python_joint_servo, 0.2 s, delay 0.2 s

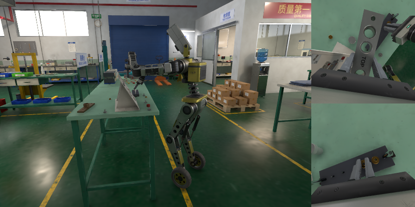R joints 70 1 -68 53 -127 59 15, 640 58 59, 47 33 -82, 57 -82 0, 12. L joints 82 42 -57 89 -102 102 17, 534 228 220, 23 -10 -97, -41 -91 0, 50. Torso joints 415. Base. Camera -716 1531 424, 57 -78 -26, -81 -58 -2
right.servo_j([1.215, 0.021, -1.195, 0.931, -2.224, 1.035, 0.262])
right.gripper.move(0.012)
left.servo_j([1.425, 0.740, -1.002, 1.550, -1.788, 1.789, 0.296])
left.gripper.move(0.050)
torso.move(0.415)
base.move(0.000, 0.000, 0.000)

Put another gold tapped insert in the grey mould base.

right.servo_j([1.194, 0.021, -1.204, 0.920, -2.234, 1.009, 0.259])
right.gripper.move(0.000)
left.servo_j([1.435, 0.741, -0.997, 1.554, -1.783, 1.799, 0.300])
left.gripper.move(0.038)
